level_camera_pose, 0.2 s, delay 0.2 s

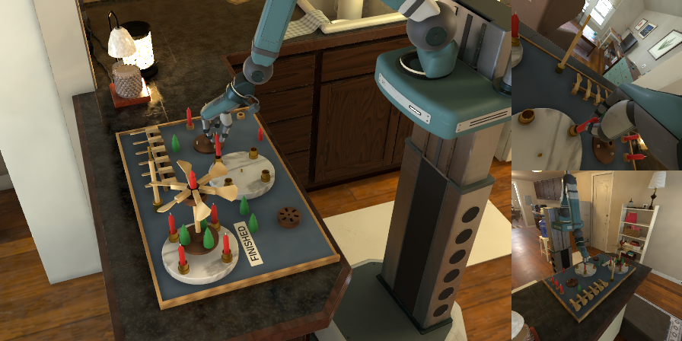R -119 968 1278, 0 100 0, -100 0 3, 1, tips 16 35 124, 16 57 125, 7 45 63. Base. Camera 2008, -1 65 76, 100 1 0
R470742570500600500400500503001t500500500i500500500m500500500 B500500500

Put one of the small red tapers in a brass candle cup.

R470743570499600499400499506000t502524491i505476489
